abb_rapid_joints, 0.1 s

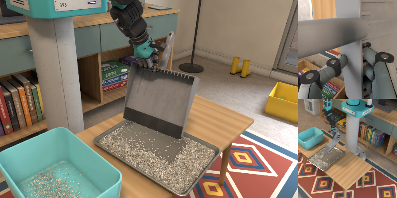R joints 0 70 115 -32 -8 77, 421 159 265, 6 52 -85, 17 -85 -51, 0, tips 0 -6 120, 19 7 123, 0 6 123, -19 5 123. Camera 961 -445 578, -59 64 -48, 72 70 4
MoveAbsJ [0.0,70.4,115.2,-31.8,-8.2,77.4], vmax, fine, tool0;
g_MoveTo 0.0;
Set_thumb [0.0,-6.3,120.0];
Set_index [19.3,6.8,123.3];
Set_middle [0.0,5.9,123.0];
Set_ring [-19.3,4.9,122.9];

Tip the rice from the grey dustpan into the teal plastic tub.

MoveAbsJ [-0.5,69.8,115.6,-31.5,-8.4,77.6], vmax, fine, tool0;
g_MoveTo 0.1;
Set_thumb [0.0,12.7,108.9];
Set_index [19.3,-10.6,113.7];
Set_middle [0.0,-7.7,116.2];
Set_ring [-19.3,-5.4,117.9];
